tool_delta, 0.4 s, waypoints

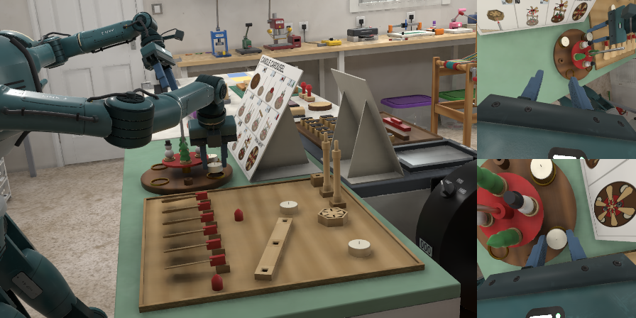R -90 395 1262, -5 94 34, 99 0 14, 36. L -218 238 1533, 32 83 -47, -32 -37 -87, 48. Base. Camera 450, -2 29 96, 100 8 0

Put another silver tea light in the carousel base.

R497500503500500500489 L500500500 B500500500
